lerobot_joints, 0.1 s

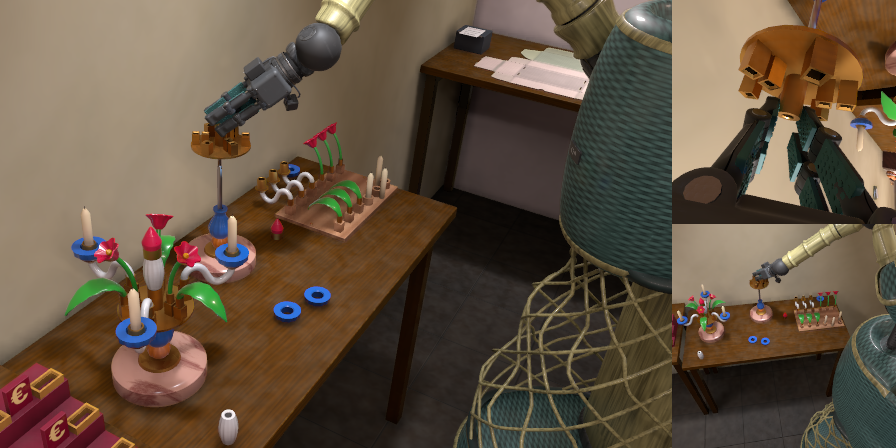R joints 134 12 35 102 -124 -31 -74, 902 12 325, 77 15 -62, -20 98 -1, 21. Torso joints 664. Base. Camera 726 1263 885, -4 -85 -53, -100 0 8
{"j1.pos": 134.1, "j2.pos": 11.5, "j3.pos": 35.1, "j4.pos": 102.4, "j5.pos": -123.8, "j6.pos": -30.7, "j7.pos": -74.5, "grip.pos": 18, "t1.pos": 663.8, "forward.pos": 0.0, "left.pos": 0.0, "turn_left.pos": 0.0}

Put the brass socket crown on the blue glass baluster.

{"j1.pos": 133.0, "j2.pos": 12.0, "j3.pos": 35.3, "j4.pos": 102.2, "j5.pos": -125.9, "j6.pos": -30.1, "j7.pos": -73.8, "grip.pos": 0, "t1.pos": 664.0, "forward.pos": 0.0, "left.pos": 0.0, "turn_left.pos": 0.0}
